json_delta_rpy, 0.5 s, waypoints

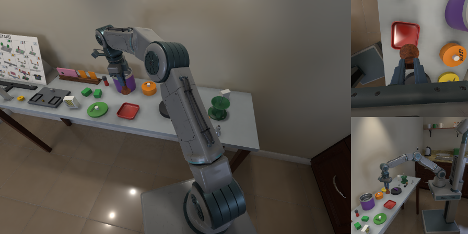R 672 223 1016, 1 -1 -100, 95 -32 1, 16. Base. Head -15 51. Camera -3 131 1514, 61 -16 -78, -26 -97 0

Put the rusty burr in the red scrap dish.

{"arm": {"position": {"x": 8.3, "y": 19.7, "z": -102.0}, "rotation": {"roll": 0.3, "pitch": 0.0, "yaw": 1.1}, "grip": 0.00}, "head": {"pan": 0.1, "tilt": -0.1}}
